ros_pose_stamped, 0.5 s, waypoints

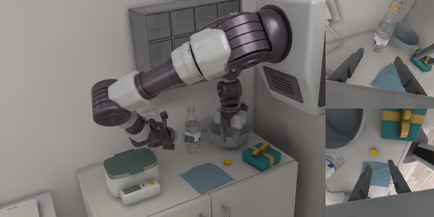R 441 1 906, 0 0 -100, -88 -47 0, 43. L 538 164 932, 54 -64 -54, -73 -68 7, 84. Camera -528 642 1607, 85 -33 -42, -40 -91 -10
right_pose: {position: {x: 0.4409, y: 0.0009, z: 0.9058}, orientation: {x: -0.857, y: 0.516, z: -0.003, w: 0.000}}
right_gripper: {position: 0.0433}
left_pose: {position: {x: 0.5379, y: 0.1636, z: 0.9325}, orientation: {x: 0.811, y: -0.336, z: 0.425, w: 0.221}}
left_gripper: {position: 0.0840}

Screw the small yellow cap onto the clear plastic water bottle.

left_pose: {position: {x: 0.5420, y: 0.1447, z: 0.9122}, orientation: {x: 0.775, y: -0.313, z: 0.510, w: 0.206}}
